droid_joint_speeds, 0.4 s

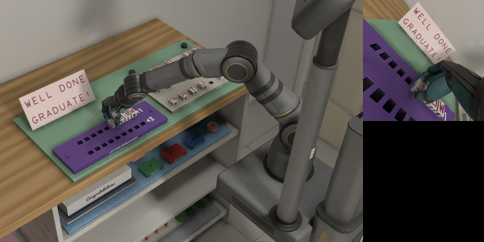R joints -40 37 -4 86 -36 31 62, 534 295 46, 0 0 -100, 100 4 0, 26, tips 13 18 105, 18 57 106, 3 57 106. Torso joints 523. Base. Camera -519 987 1146, 55 -51 -66, -66 -75 3

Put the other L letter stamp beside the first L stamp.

[0.09, -0.14, 0.07, 0.00, 0.08, 0.11, -0.17, 0.47, 0.000, -0.017, 0.000, 0.000, 0.022, 0.000, 0.000, 0.023, 0.000, 0.000, 0.000, 0.000, 0.000]
